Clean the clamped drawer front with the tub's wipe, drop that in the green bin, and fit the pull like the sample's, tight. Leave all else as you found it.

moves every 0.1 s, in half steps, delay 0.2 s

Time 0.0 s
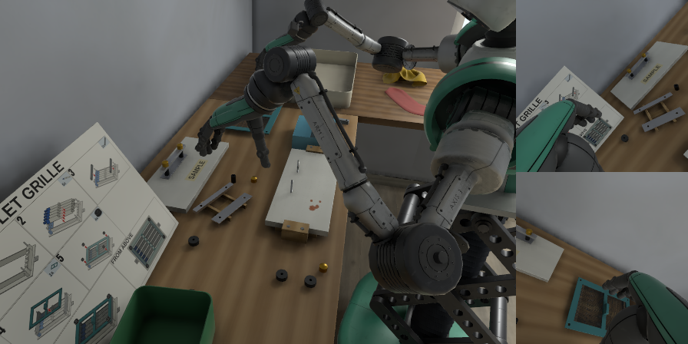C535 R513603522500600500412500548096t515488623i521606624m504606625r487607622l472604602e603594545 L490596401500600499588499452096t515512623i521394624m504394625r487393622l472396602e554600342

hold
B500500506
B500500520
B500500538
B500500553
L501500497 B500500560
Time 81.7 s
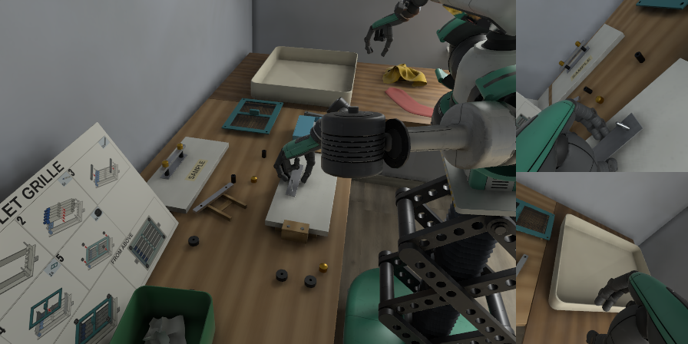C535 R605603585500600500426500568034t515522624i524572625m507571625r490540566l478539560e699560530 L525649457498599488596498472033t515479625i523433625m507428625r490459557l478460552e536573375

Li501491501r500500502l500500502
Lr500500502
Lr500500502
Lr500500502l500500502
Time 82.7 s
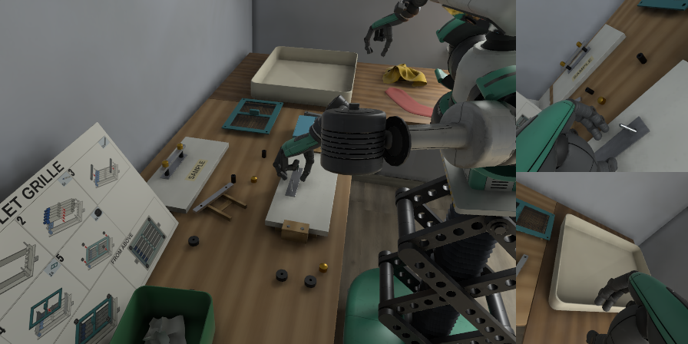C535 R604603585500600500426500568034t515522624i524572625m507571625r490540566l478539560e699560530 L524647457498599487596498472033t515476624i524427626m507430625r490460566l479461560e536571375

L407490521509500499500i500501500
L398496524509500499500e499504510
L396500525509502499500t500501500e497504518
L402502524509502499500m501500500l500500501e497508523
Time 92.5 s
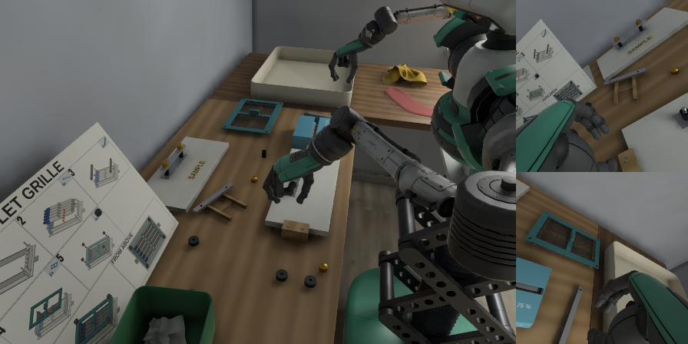C535 R569618554500600500416500554029t515525624i524569625m506569625r490540566l479539559e674562556 L517631411499600499599501484034t515478624i523428625m506429626r490460566l478461560e568571326

R420532429500488500500 L484476400502492499500
R420532429501490502500 L486478399499490498500
R417534428501490502500 L484480400499490498500e571524485
R417534428500488500500 L484482400500492500500e561526493
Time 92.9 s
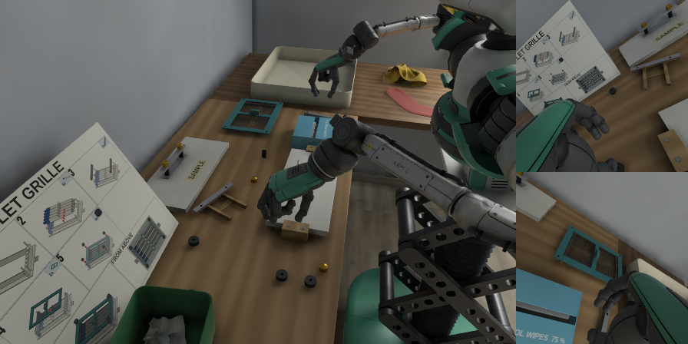C535 R552625539501600500412501547029t515525624i524569625m506569625r490540566l479539559e650573566 L513625389500600500600500491034t515478624i523428625m506429626r490460566l478461560e588576317

R420534429500488500500 L485484402500492500500e553522496
R420530429499488503500e397540476 L486488411500492500500e544514499
R420534429499488503500 L490496425500492500500e532510499
R418532430501488502500 L491502447e517504501
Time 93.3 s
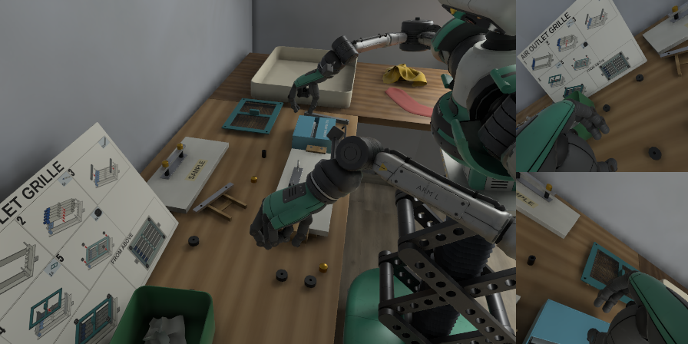C535 R534632524501600500408501540029t515525624i524569625m506569625r490540566l479539559e626586566 L510621368500600500600500497034t515478624i523428625m506429626r490460566l478461560e602580315

R421532431500490500500 L495508465499496498500e512504500
R426528435498490501500 L497506483
R434526444499490503500
R449520458501492502500
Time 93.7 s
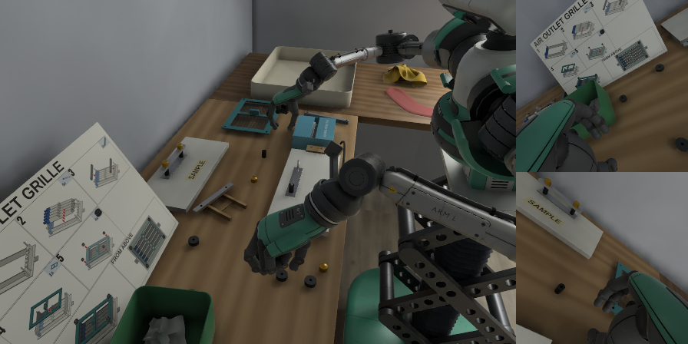C535 R517639509501600500405501532029t515525624i524569625m506569625r490540566l479539559e605593558 L508622356501600500600499501034t515478624i523428625m506429626r490460566l478461560e607582314

R466514471
R485506486
hold
hold
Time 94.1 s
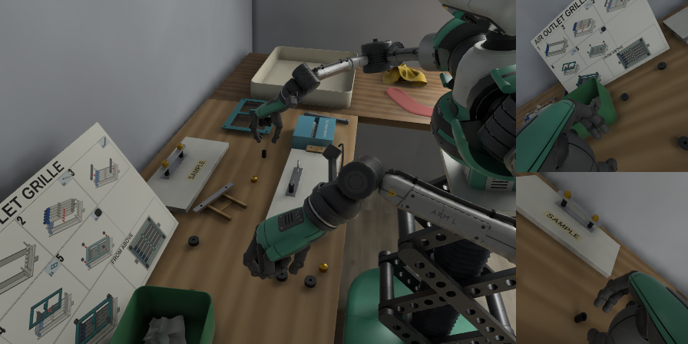C535 R506643499501600500404501527029t515525624i524569625m506569625r490540566l479539559e594597550 L508622355501600500600499502034t515478624i523428625m506429626r490460566l478461560e607582314

hold
hold
R497514495t500504500i500496500m501496500 L500500500
R494528490i500498500m500499500
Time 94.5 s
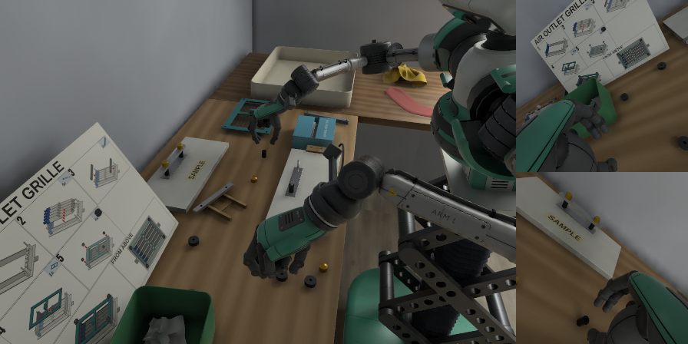C535 R506644498500600500404500527029t515525624i524569625m506569625r490540566l479539559e594597549 L508622355501600500600499502034t515478624i523428625m506429626r490460566l478461560e607582314

R496538493t500501500i500498500m500499500
R499536498t500501500i500499500m500499500
R502532499t500505499i500497499m500497499r500501498l500500499
R500522500t500501500i500499500m501500500r499500500l501500500
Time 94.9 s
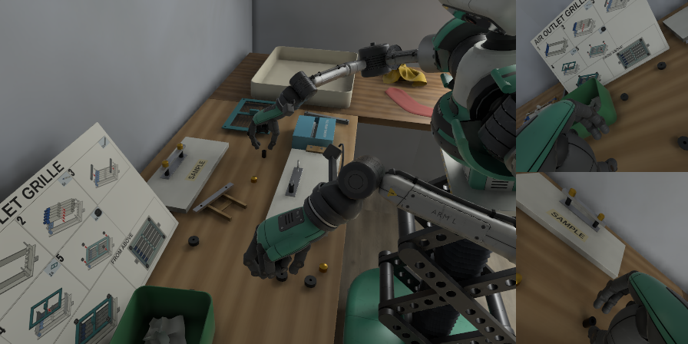C535 R505648497500600500404500527024t515528624i524566625m506568625r490540566l479539559e593599548 L508622355501600500600499502034t515478624i523428625m506429626r490460566l478461560e607582314

Rt500504499i500498500m500499500r500500499l500500499
Rt500498501i500501501m500500501r500500501l500500501
Ri500501500
Rt500503500i500495500m500496500
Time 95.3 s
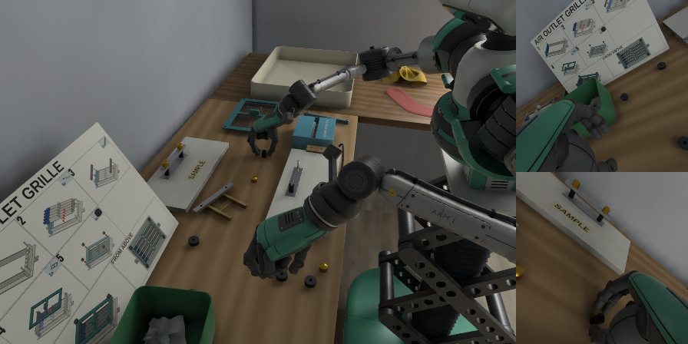C535 R505653497500600500404500527020t515530624i524564625m507566625r490540565l479539559e594601547 L508622355501600500600499502034t515478624i523428625m506429626r490460566l478461560e607582314

Rt500505500m500495500
Rt500505500i500495500m500495500
Rt500504500i500494500m500495500
Rt500505500i500495500m500495500
Rt500505500i500494500m500495500
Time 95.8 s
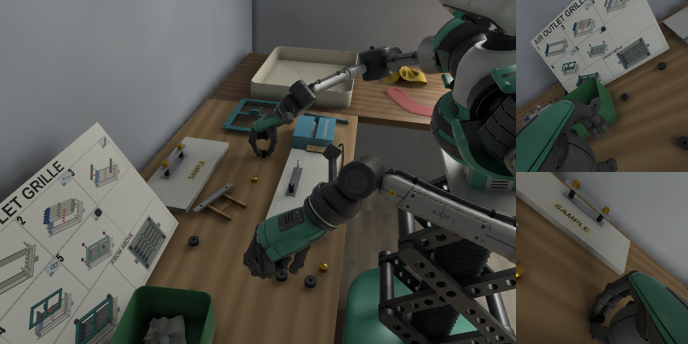C535 R505653497500600500404500527012t515534624i524560625m506561625r490540566l478539560e594601547 L508622355501600500600499502034t515478624i523428625m506429626r490460566l478461560e607582314

Rt500502499i499498499m500499499
Rt501506497i499497498m500498498r500500499l501500499
Rt501507497r500500497l501500497
Rt501507498i499497499m500497499
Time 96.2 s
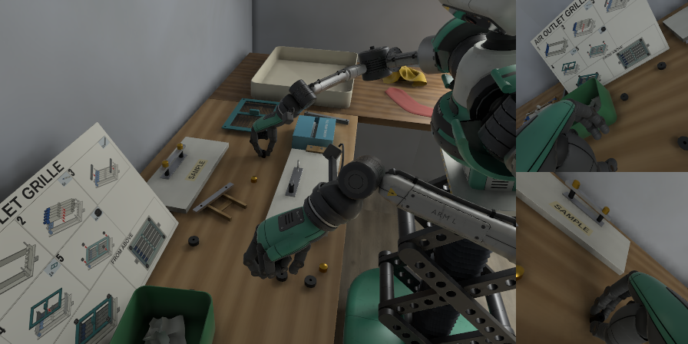C535 R505653497500600500404500527006t515535625i524555626m506558626r490540566l478539560e594601547 L508622355501600500600499502034t515478624i523428625m506429626r490460566l478461560e607582314

Rr500500497l500500497
Ri499496499r500500497
hold
R502492499r500501498l500501498
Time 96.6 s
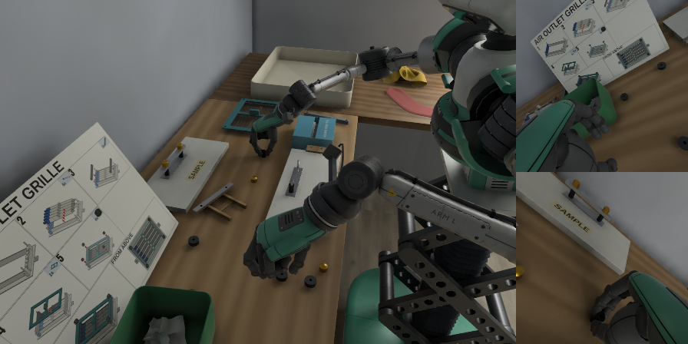C535 R505653497500600500404500527006t515536624i524556625m507558625r490540563l479539557e594601547 L508622355501600500600499502034t515478624i523428625m506429626r490460566l478461560e607582314

R502476496
R511462487e497482507
R523456472
R536456455
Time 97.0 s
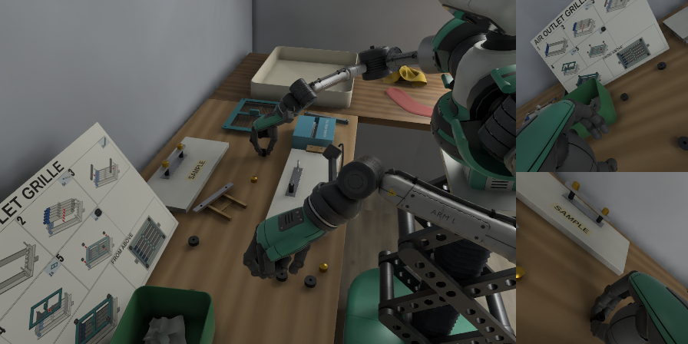C535 R505651497500600500404500527005t515536624i524556626m507558625r490541560l478540554e593601547 L508622355501600500600499502034t515478624i523428625m506429626r490460566l478461560e607582314

R548456441
R556456434
R558458430
R555462432e475492482
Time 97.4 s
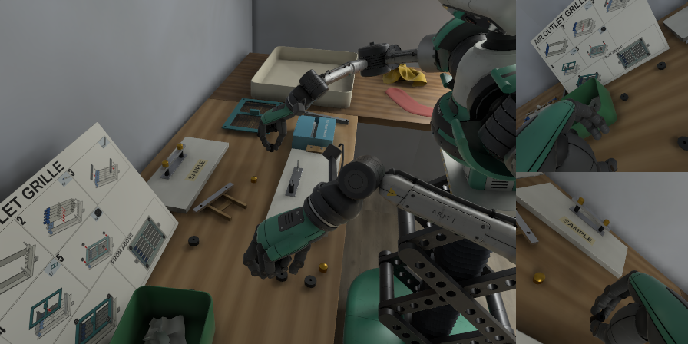C535 R512642488500600500404500527005t515536624i524556626m507558625r490541560l478540554e592599547 L508622355501600500600499502034t515478624i523428625m506429626r490460566l478461560e607582314

R549468438
R540478450
R529484464
R518490480
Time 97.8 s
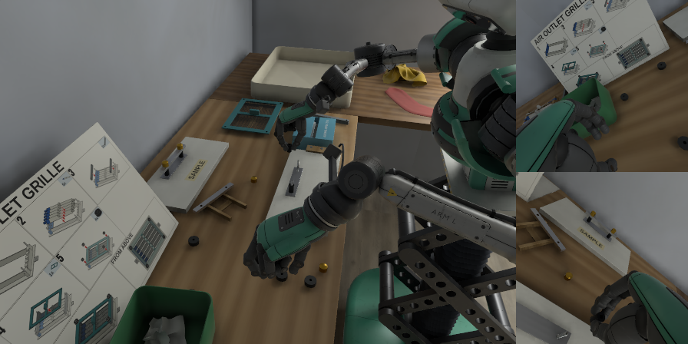C535 R524634475500600500404500527005t515536624i524556626m507558625r490541560l478540554e587598544 L508622355501600500600499502034t515478624i523428625m506429626r490460566l478461560e607582314

hold
R502500499
hold
hold
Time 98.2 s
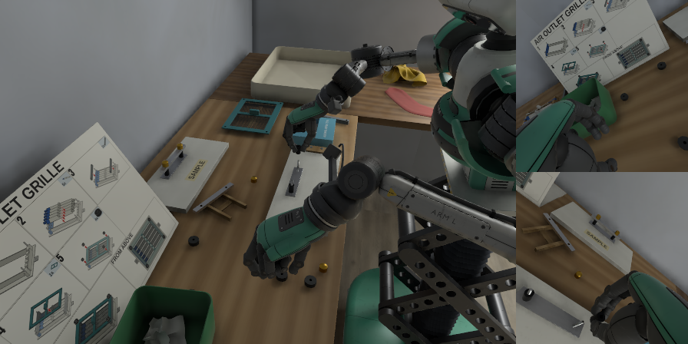C535 R528632469500600500404500527005t515536624i524556626m507558625r490541560l478540554e585598541 L508622355501600500600499502034t515478624i523428625m506429626r490460566l478461560e607582314

R502504492500498504500
R506510482500496507500
R504512484
R502510492
R501512497501500502500
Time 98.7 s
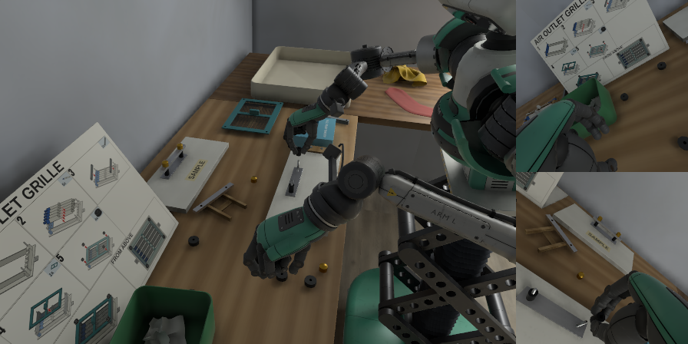C535 R529633468498600500403498526005t515536624i524556626m507558625r490541560l478540554e585599540 L508622355501600500600499502034t515478624i523428625m506429626r490460566l478461560e607582314

R500512500
R500510500
R500510500
hold
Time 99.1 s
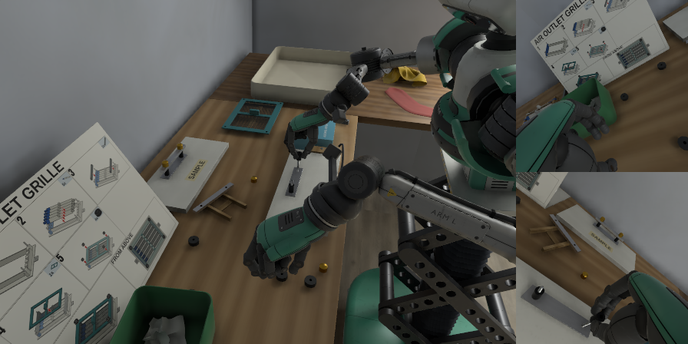C535 R529636467496600501403496525005t515536624i524556626m507558625r490541560l478540554e585600540 L508622355501600500600499502034t515478624i523428625m506429626r490460566l478461560e607582314

hold
hold
R501516502
R501532502
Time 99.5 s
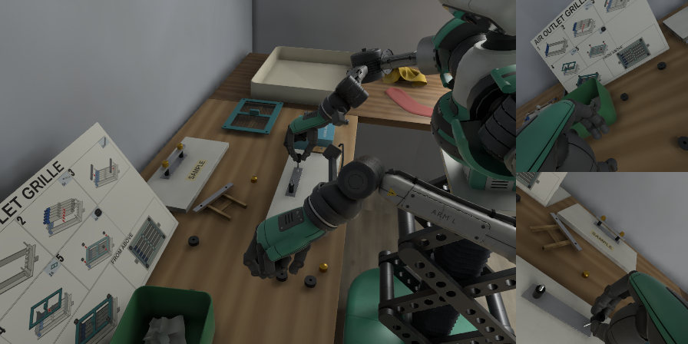C535 R529637467496600501403496525005t515536624i524556626m507558625r490541560l478540554e585601540 L508622355501600500600499502034t515478624i523428625m506429626r490460566l478461560e607582314

R500538500
R500532500t501504499i500497499
R500520500t500501500i500499500m500499500
R500508500t500499500i500501500m500501500
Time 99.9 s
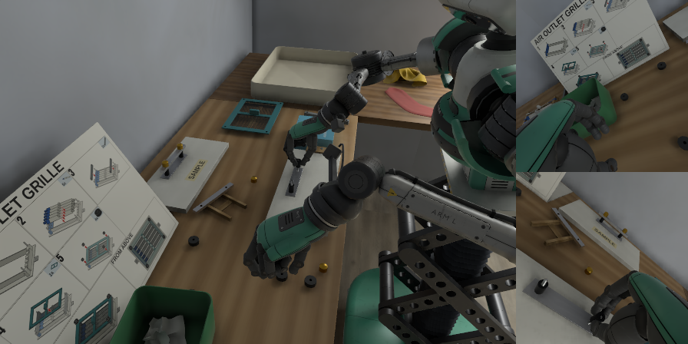C535 R529643467497600501403496525005t515536624i524556626m507558625r490541560l478540554e587603540 L508622355501600500600499502034t515478624i523428625m506429626r490460566l478461560e607582314

Rt500499500i499502500m500502500
Rt500498500i500502500m500502500
Rt500498500i500503500m500503500
Rt500495500i500507500m500505500r500500501l500500501
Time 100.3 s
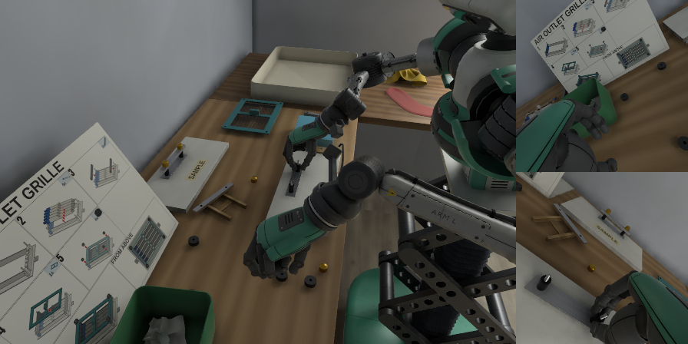C535 R529645467496600501403496525008t515535624i524557626m507559626r490541560l478540554e587604540 L508622355501600500600499502034t515478624i523428625m506429626r490460566l478461560e607582314

Rt500491500i500511500m500509500r500499503l500500502
Rr500498503l500500503
Rr500499503
Rr500500502l500500502
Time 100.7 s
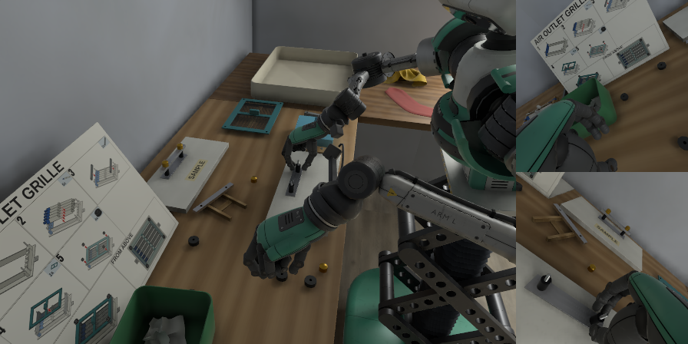C535 R529645467496600501403496525021t515529624i524564626m507565626r490541561l478540555e587604540 L508622355501600500600499502034t515478624i523428625m506429626r490460566l478461560e607582314

Rr500500502
Rr500500502l500500501
Rl501499502
Rr500501501
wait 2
R500480500t500498500i500502500m500502500e494486501
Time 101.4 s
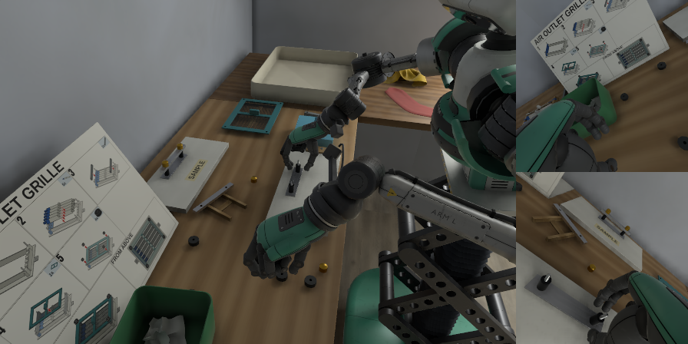C535 R529645467496600501403496525030t515524624i524569626m507570626r490540566l479539559e587604540 L508622355501600500600499502034t515478624i523428625m506429626r490460566l478461560e607582314

R501460502 L499500503t500498500i500502500m500502500
R504454511 L492504519500504500500t501496499i500501500m500502499
R510462524 L484510540500510500500t500498500i500501500m500501500
R517466548 L474514565500514500500t500497500i500501500m500502500
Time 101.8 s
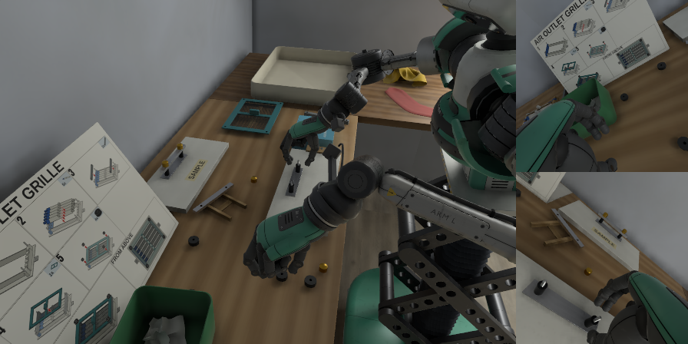C535 R529640467496600501403496525033t514523624i524571626m507571626r490540566l479539560e586602540 L508622356501600500600499502032t515477624i523429625m506430625r490460566l478461560e606582314

R526468571499500498500 L467518581500516500500t500496500i500502500m500502500r500500497l501500498
R533472590 L462520593500520500500t500501500i500501500m501500500r499500500l501500500
R537472599e587462571 L461522598501522502500r500500501
R537474604501500497500e600454568 L459522599501522502500m500499500l500500501
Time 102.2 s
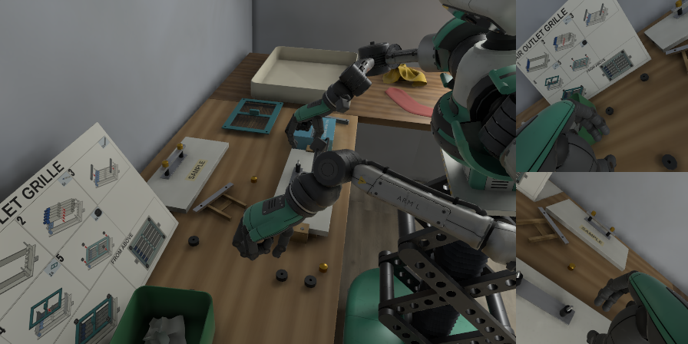C535 R533633478497600500403497525034t514523624i524571626m507572626r490540566l479539560e593598548 L502626370502600500600498491026t515473624i523431625m506432625r490460564l479461559e596578315

R537476604 L459522599501522502500
R539478603 L459522599500522500500
R539478603 L461522598500520500500
R539478603501500497500 L459522599501520502500e417482557
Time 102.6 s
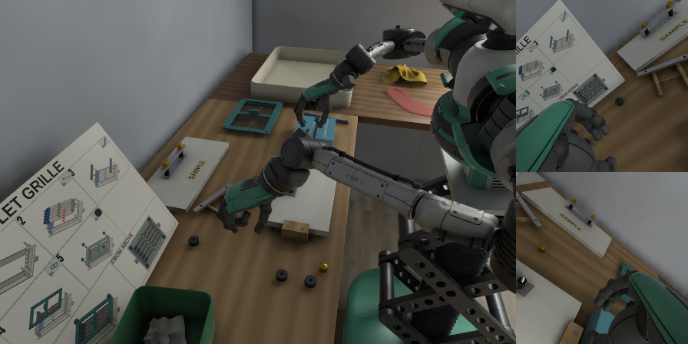C535 R541628500498600500403498525034t514523624i524571626m507572626r490540566l479539560e613590562 L493631391501600500597499474029t515475624i523431625m506431625r490460566l479461560e577573321

R540480605 L459522599501522502500e422484564
R538482606499500498500 L458522597501522502500e426486570
R537482604 L458520597501522502500e432496574
R536482598 L458520597501522502500e439502577
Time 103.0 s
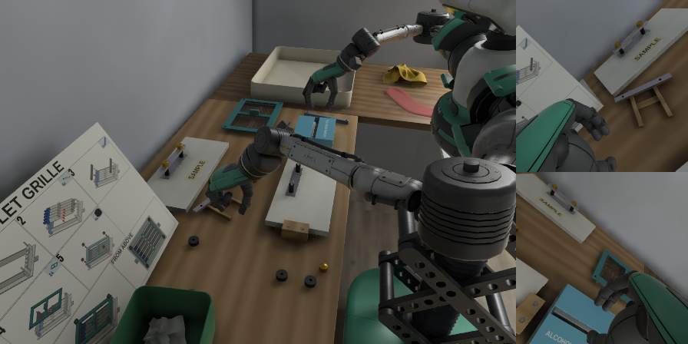C535 R549624522499600500403499525034t514523624i524571626m507572626r490540566l479539560e639578567 L485636412502600500591498460029t515475624i523431625m506431625r490460566l479461560e559569333

R533484585 L458522597501522502500e445506580
R523490565501500497500 L461520591501520502500
R515494545 L467518581501516502500
R509496523 L473512560501512502500
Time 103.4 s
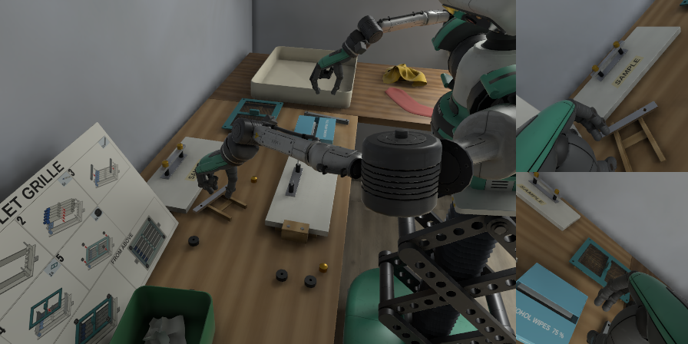C535 R556621541499600500403499525034t514523624i524571626m507572626r490540566l479539560e660568563 L476641432502600499584498445029t515475624i523431625m506431625r490460566l479461560e545569350

R504498507 L482508539501508502500
L490502518501504502500
hold
hold
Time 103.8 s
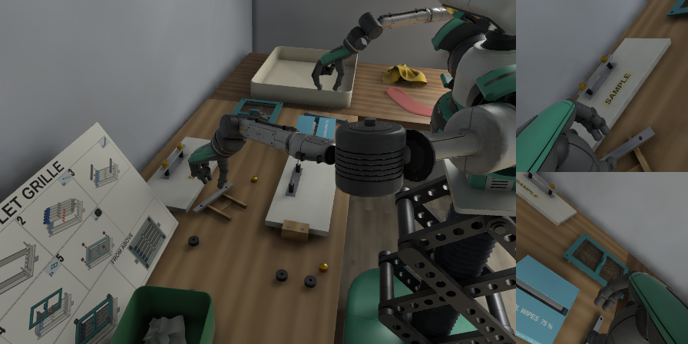C535 R557620546500600500403500525034t514523624i524571626m507572626r490540566l479539560e664566562 L472644444501600499579499439029t515476624i523431625m506431625r490460566l479461560e539572363

hold
hold
L501516497t500498500i500502500m500503500
L501534495t500497500i500501500m500501500
L501546495t501492499i500503500m500503499r500500498l500500498
